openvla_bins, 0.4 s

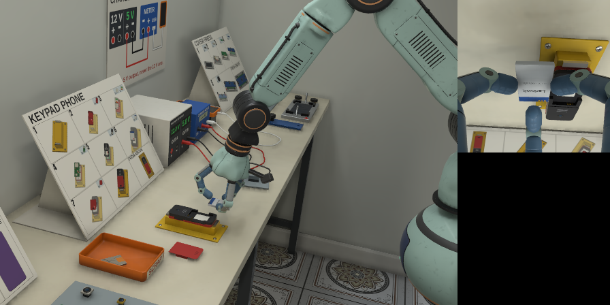R -29 119 1291, -31 83 46, -69 13 -71, 34, tips 0 -26 133, 22 14 133, -19 11 130. Base. Camera 654, 9 -92 -38

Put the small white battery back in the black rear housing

96 139 108 138 127 129 31 128 128 128 129 128 128 128 128 128 128 128 128
